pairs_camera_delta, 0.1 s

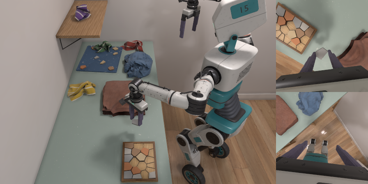R 333 -397 1470, 0 74 67, 71 -47 52, 128. L -11 161 1254, -1 74 67, -69 -49 53, 54. Base. Camera 1060, 0 -74 -67

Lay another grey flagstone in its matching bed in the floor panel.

R: position x=+0 y=-1 z=+1 rotation rx=-0.2 ry=+0.0 rz=+0.0 | L: position x=-1 y=-1 z=+2 rotation rx=-0.3 ry=+0.1 rz=-0.1 grip=-10 | base forward=-8 left=+0 turn_left=+1.1
